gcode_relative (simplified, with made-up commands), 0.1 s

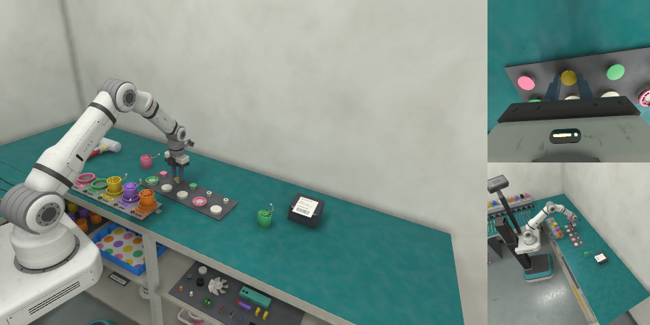R 658 166 37, 0 0 -100, 14 -99 0, 32. Base. Camera -89 -823 807, 68 55 -48, 66 -75 7

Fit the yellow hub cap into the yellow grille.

G91 G1 X0.1 Y0.0 Z4.0 A0.0 B0.0 C0.0 S0.0
